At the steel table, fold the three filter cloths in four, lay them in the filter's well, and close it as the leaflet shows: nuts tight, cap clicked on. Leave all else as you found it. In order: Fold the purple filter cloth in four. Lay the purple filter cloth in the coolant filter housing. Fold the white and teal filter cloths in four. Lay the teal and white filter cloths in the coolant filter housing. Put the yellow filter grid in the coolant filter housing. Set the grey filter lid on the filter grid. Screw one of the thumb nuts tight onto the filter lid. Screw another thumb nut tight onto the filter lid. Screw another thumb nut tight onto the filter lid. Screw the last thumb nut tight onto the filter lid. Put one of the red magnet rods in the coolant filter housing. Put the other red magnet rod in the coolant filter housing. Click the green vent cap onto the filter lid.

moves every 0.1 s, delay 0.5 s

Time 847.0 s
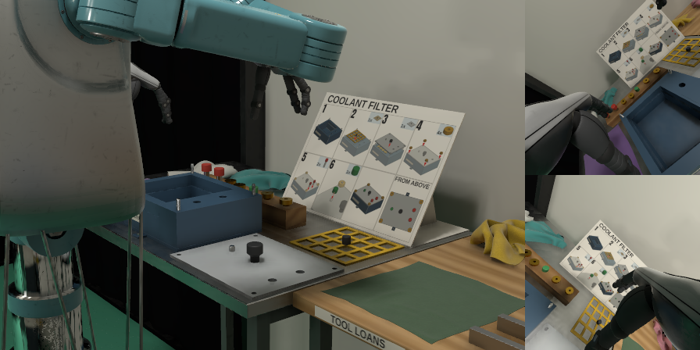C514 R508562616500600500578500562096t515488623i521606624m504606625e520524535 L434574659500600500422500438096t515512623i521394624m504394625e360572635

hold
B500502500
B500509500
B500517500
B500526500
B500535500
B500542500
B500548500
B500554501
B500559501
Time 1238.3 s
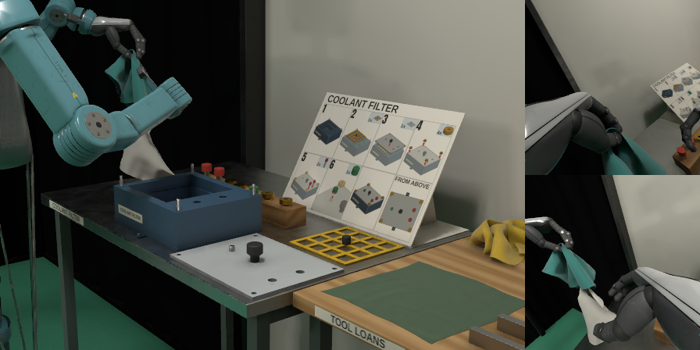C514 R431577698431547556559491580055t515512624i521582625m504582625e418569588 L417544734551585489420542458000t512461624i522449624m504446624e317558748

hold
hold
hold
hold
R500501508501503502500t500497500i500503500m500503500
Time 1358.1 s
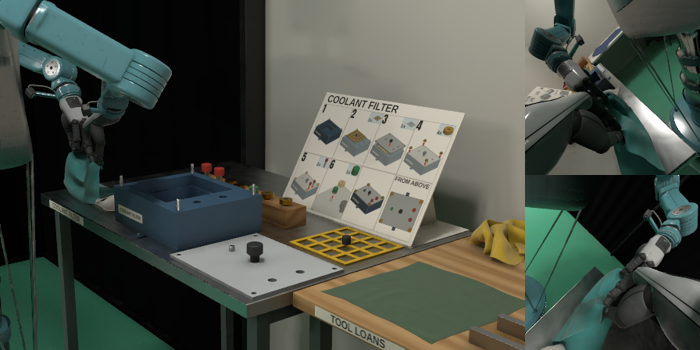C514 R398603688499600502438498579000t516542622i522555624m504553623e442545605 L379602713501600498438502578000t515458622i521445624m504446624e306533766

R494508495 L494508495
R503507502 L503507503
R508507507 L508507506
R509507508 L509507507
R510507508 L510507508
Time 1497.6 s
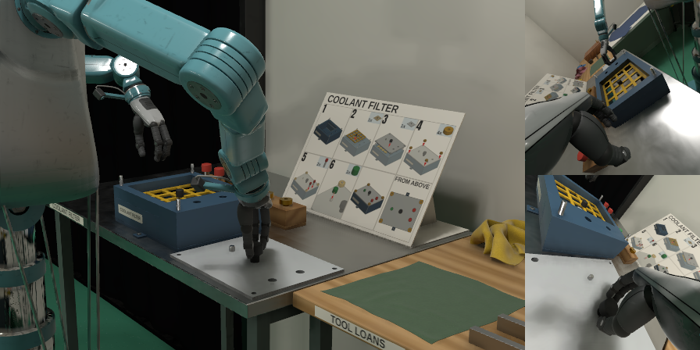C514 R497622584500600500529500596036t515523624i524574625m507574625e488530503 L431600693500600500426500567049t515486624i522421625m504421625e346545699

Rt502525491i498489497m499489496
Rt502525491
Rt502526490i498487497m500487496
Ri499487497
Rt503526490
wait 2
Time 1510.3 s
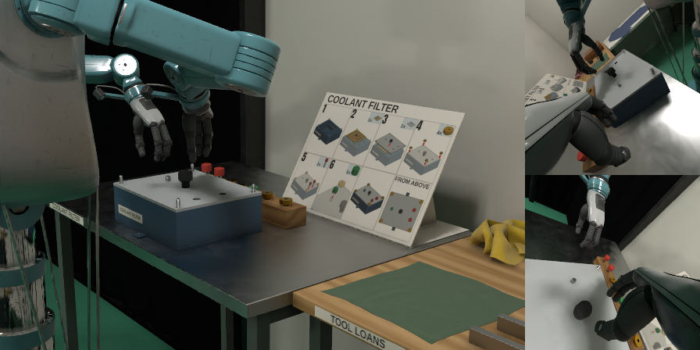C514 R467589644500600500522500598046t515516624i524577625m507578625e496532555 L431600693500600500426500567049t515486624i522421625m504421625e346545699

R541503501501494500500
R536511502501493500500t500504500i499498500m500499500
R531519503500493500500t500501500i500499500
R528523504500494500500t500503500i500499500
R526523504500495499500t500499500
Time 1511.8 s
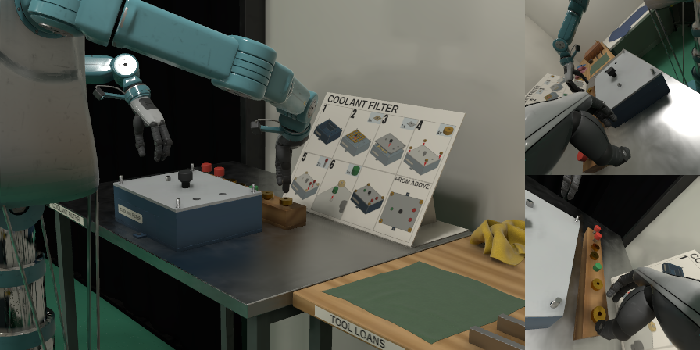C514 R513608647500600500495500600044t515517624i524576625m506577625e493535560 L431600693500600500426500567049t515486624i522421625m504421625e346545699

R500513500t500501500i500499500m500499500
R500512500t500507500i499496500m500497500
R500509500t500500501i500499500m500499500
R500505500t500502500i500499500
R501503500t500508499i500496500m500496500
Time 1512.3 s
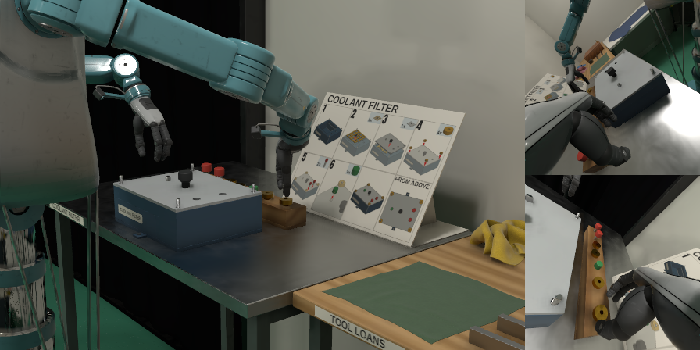C514 R513610647500600500495500600044t515517624i524576625m506577625e493536561 L431600693500600500426500567049t515486624i522421625m504421625e346545699

R500503500t500501500i500500501m500500501
Rt500506499i500497499m500497499
R500501500t500495501i500501500m500500501
Rt500499501i500497500m500497500
Rt499500500i500499500m500499500
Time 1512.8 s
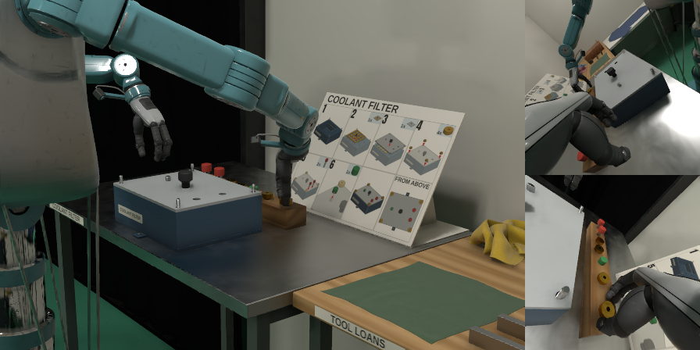C514 R513615647500600500495500600037t516522624i524573625m506574625e491539562 L431600693500600500426500567049t515486624i522421625m504421625e346545699

Rt500509498i500495499m500496498
Rt500501500i500499500m500498500
Rt500503500i500499500m500498500
Rt501509498i499496499m500496499
Rt501516495i499492498m500493497
Rt501508498i500496499m500496499
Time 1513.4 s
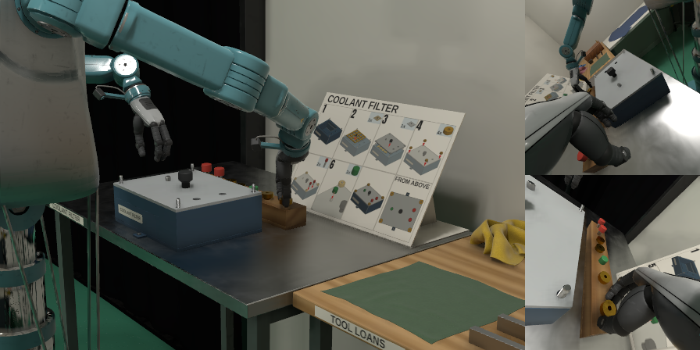C514 R513615647500600500495500600030t515525624i524569625m506571625e490540563 L431600693500600500426500567049t515486624i522421625m504421625e346545699

Rt500508498i500496499m500495499
Rt501509498i499495499
Rt501511497i499494499m499493498
Rt501512497i499493499
Rt501513497m500492498
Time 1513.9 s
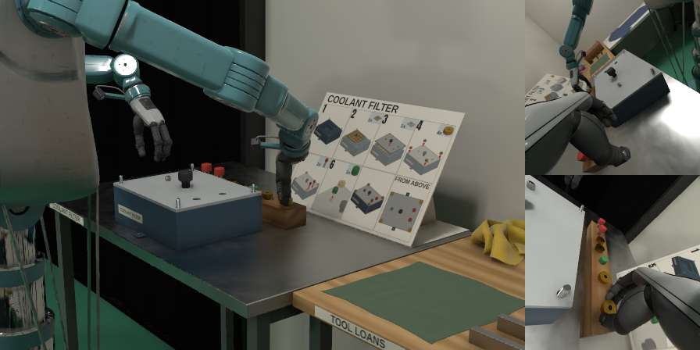C514 R513615647500600500495500600023t516530623i523567625m507568624e490540563 L431600693500600500426500567049t515486624i522421625m504421625e346545699

hold
Rt501514496i499493498
Rt501515495m500491497
hold
Rt501516495i499493498
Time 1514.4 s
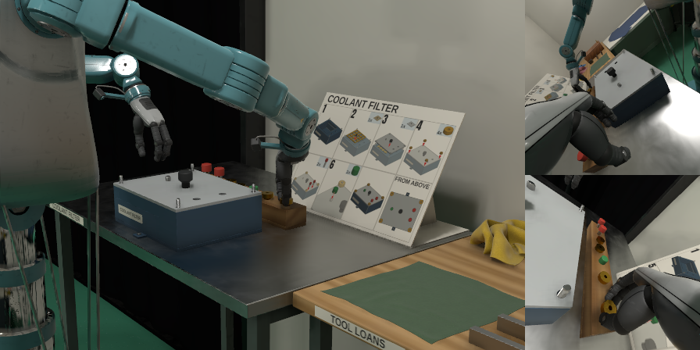C514 R513615647500600500495500600022t516530623i524566625m506568625e490540563 L431600693500600500426500567049t515486624i522421625m504421625e346545699

Ri499492498
hold
hold
R500496500t501517495m499490497
R500491500500499500500t501518495
R499483499500497500500t501518494m499490496e507488494
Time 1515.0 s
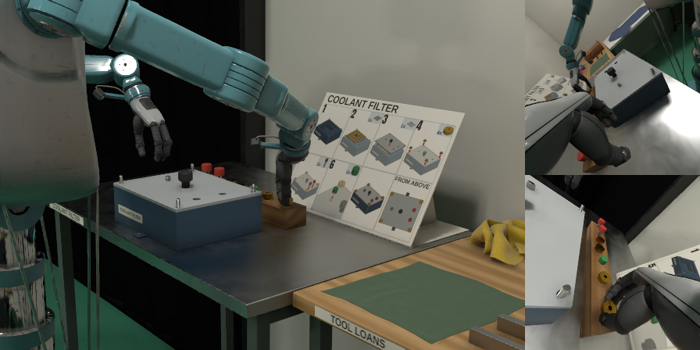C514 R513615647500600500495500600022t516530624i524565625m507568625e490540563 L431600693500600500426500567049t515486624i522421625m504421625e346545699

R497476498500495500500i498492498
R496472497500494500500
R496474497500495500500
R498483498500497501500
R499494500
hold
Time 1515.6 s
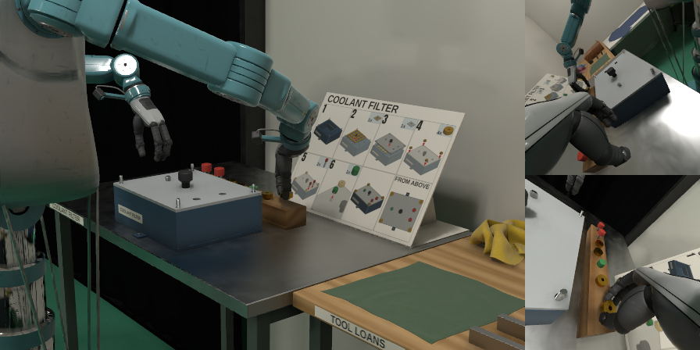C514 R513612646500600500493500600021t516530624i524565625m506568625e492537561 L431600693500600500426500567049t515486624i522421625m504421625e346545699

hold
R496496498500494500500
R493493496500488500500
R492491494500485500500
R492492494500485500500
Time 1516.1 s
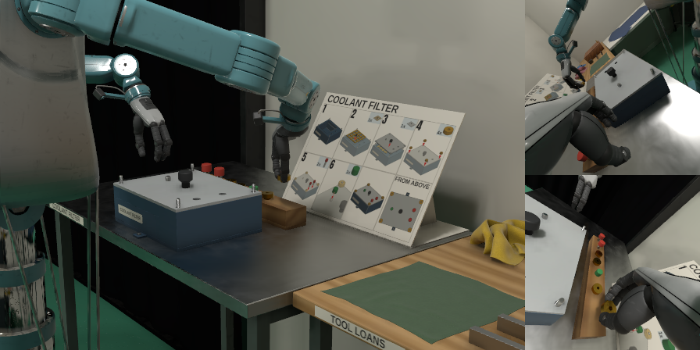C514 R512602645500600500486500599021t516530624i524565625m505568625e495532558 L431600693500600500426500567049t515486624i522421625m504421625e346545699

R492491494500485500500
R492491495500485500500
R492491495500485500500
R491492495500486500500t500517494i499491497
R491495494500485500500e501495504
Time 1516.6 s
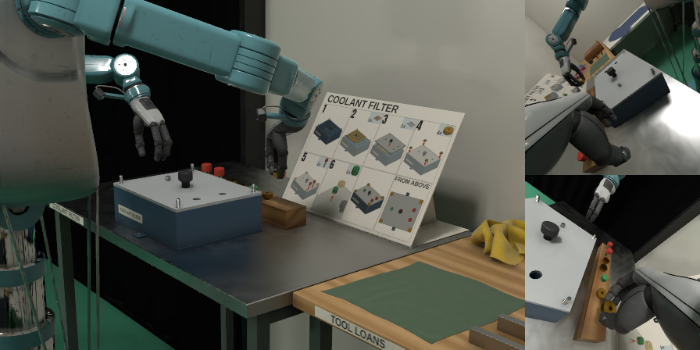C514 R509599644500600500469500595021t516530624i523565625m505568625e495532557 L431600693500600500426500567049t515486624i522421625m504421625e346545699

R492498493499484500500
R492500493499484500500
R491501494500484500500
R491501494500483500500
R491500493500483501500
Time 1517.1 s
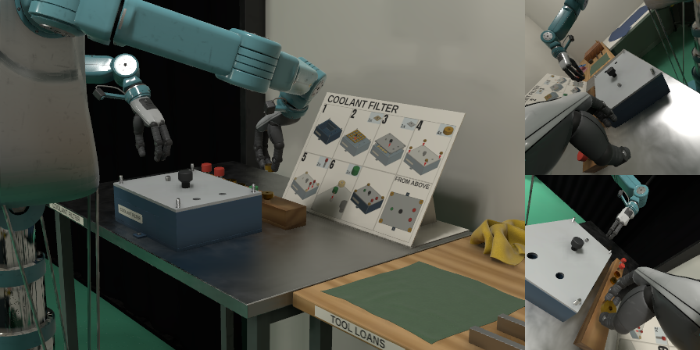C514 R504594641500600501445500583021t515530624i524565625m505567625e495531558 L431600693500600500426500567049t515486624i522421625m504421625e346545699

R492500493499484501500
R491500494499484500500
R492500494500484500500
R492500494500485500500
R495500496500490500500
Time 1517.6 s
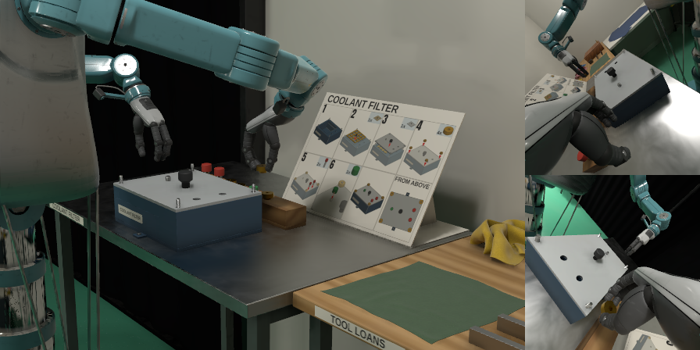C514 R500594637500600500422500562021t515530624i524564625m505567625e495531561 L431600693500600500426500567049t515486624i522421625m504421625e346545699

hold
R500500500
hold
R500501500
R500504500
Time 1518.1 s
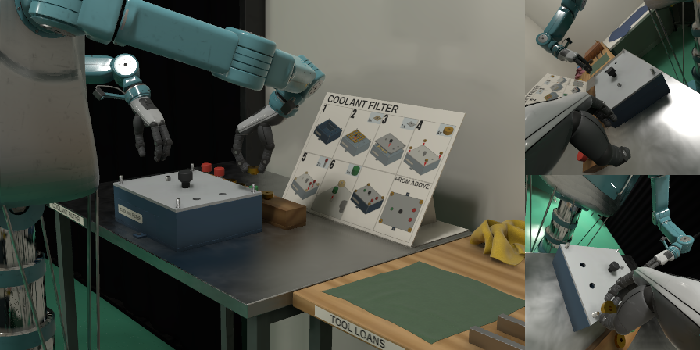C514 R496594634500600500408500538021t515530624i524564625m505567625e493531565 L431600693500600500426500567049t515486624i522421625m504421625e346545699

R500508499
R500510499
R500509499
R500506500
R500504500
R500503500
R500503500
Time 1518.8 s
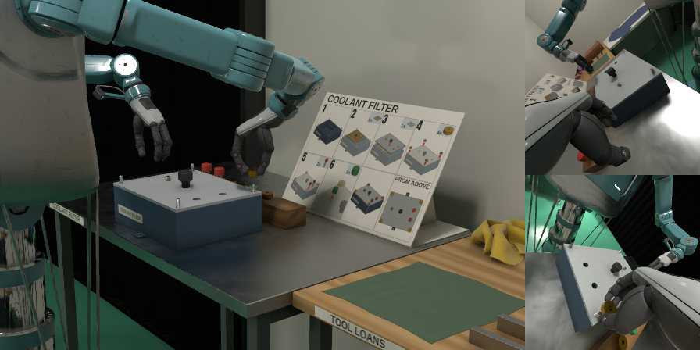C514 R496596633500600500407500537021t515530624i524564625m505567625e493532565 L431600693500600500426500567049t515486624i522421625m504421625e346545699

R500503500
R500503499
R500504500
R500503500
R500501500
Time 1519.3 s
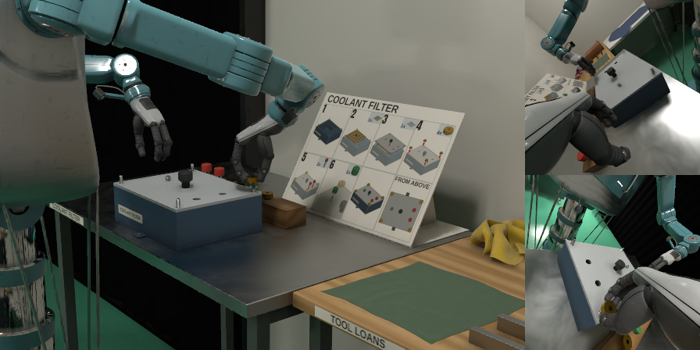C514 R496599633500600500407500537021t515530624i524564625m505567625e492534566 L431600693500600500426500567049t515486624i522421625m504421625e346545699

hold
hold
R500501500
R500502500
R500502500
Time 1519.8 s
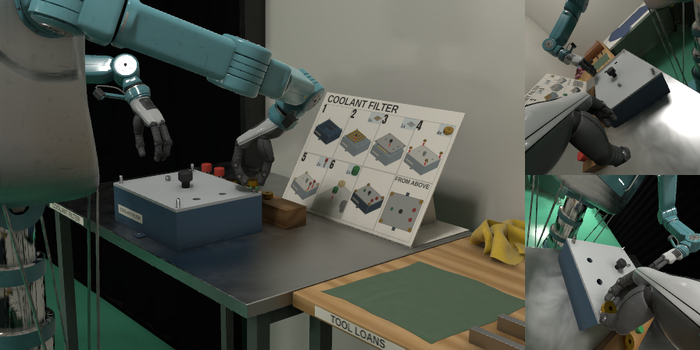C514 R496601633500600500407500537021t514530624i524564625m505567625e491534567 L431600693500600500426500567049t515486624i522421625m504421625e346545699

R500502500
hold
hold
hold
R500500500
R500501500
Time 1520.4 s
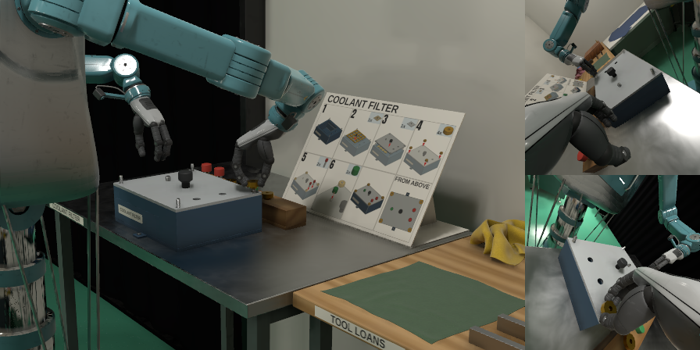C514 R496602633500600500407500537021t514530624i524564625m505567625e491535567 L431600693500600500426500567049t515486624i522421625m504421625e346545699

R500502500
R500503500
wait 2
R500501500
hold
R500502500
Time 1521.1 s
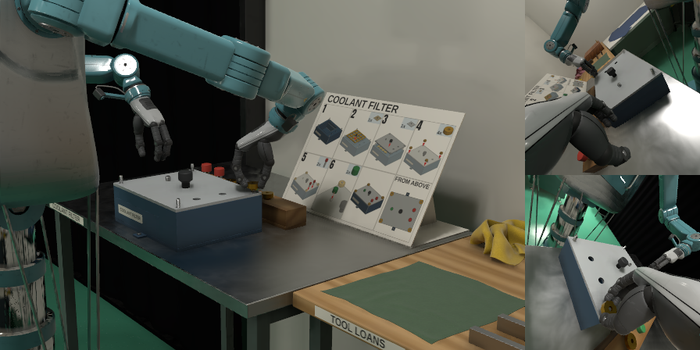C514 R496603633500600500407500537021t515530624i524564625m505567625e491535567 L431600693500600500426500567049t515486624i522421625m504421625e346545699

R500503501
hold
R500503500
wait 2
R500503500499508500500t503526491i498489497m501487495e504498491
R499503500499516500500t503528489i498488496m501486494
R499502500500519500500
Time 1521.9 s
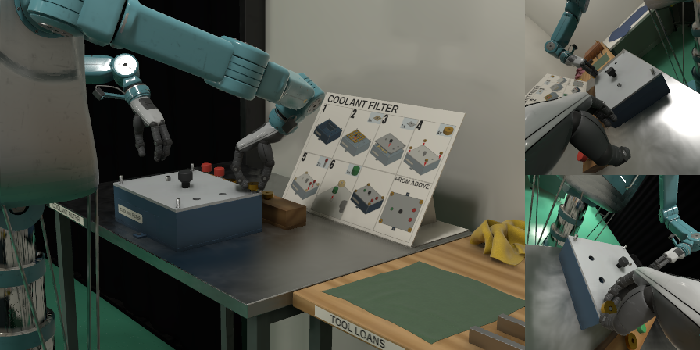C514 R496603633500600500407500537021t515529624i524564624m505567624e490535568 L431600693500600500426500567049t515486624i522421625m504421625e346545699

R499502500500519500500
R499502500500519500500
R499502500500519500500
R500503500500520500500
R500503500500520500500
R500502500500519500500
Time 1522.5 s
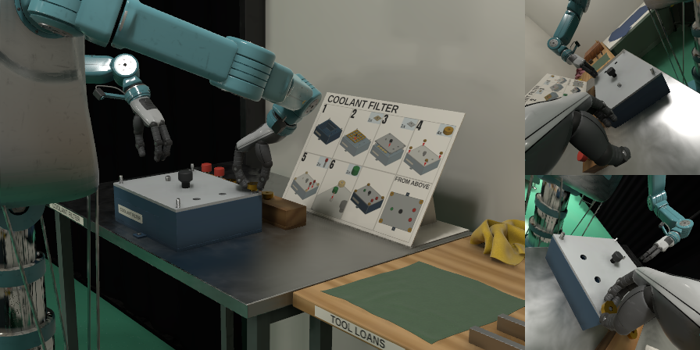C514 R495603633500600500417500556020t514530624i524563624m507567624e493535561 L431600693500600500426500567049t515486624i522421625m504421625e346545699

R500502500500519500500t505528489e504495485
R500503500500520500500
R500502500500520500500
R500502499500519500500
R500503499500519500500
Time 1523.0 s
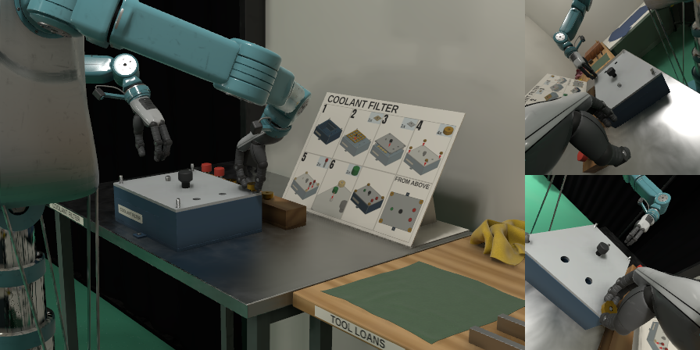C514 R495604633500600500438501579020t514530624i524562624m507567624e495535551 L431600693500600500426500567049t515486624i522421625m504421625e346545699

R500503499500519500500
R500502499500519501500
R499502499500519501500
R499502499500520500500e499502496
R499502499500520500500
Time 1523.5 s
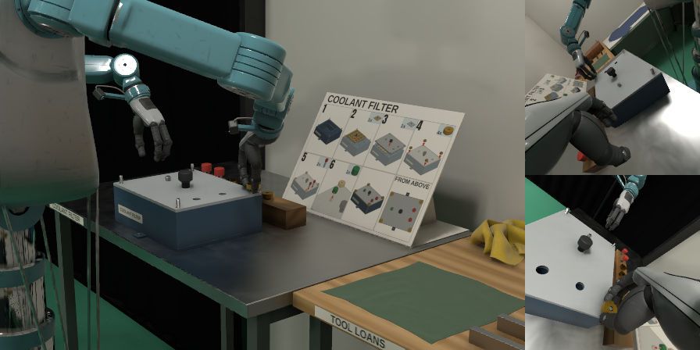C514 R495604633501600500472500596020t515530624i524563624m507567624e497533544 L431600693500600500426500567049t515486624i522421625m504421625e346545699

R499502499500519500500
R500502499500519500500
R500502499500520500500
R500502499499520500500
R500502499499518500500
